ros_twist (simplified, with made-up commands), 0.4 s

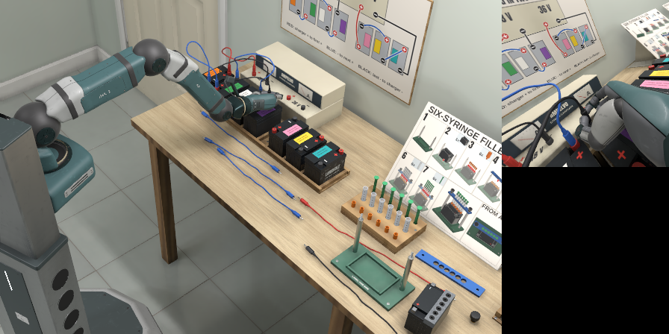R 798 -283 895, 90 24 -36, 27 -96 3, 0, tips 17 36 105, 19 56 107, 6 45 63. Base. Camera -800 -1076 2226, 64 35 -68, 49 -87 2

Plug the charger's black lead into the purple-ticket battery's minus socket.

twist: {linear: {x: -0.002, y: 0.001, z: -0.008}, angular: {x: -0.13, y: -0.07, z: 0.03}}
gripper: {position: 0.000}
thumb: {thumb_x: 0.000, thumb_y: 0.000, thumb_z: 0.000}
index: {index_x: 0.000, index_y: 0.000, index_z: 0.000}
middle: {middle_x: 0.000, middle_y: 0.000, middle_z: 0.000}
cmd_vel: {linear: {x: 0.000, y: 0.000}, angular: {z: 0.000}}
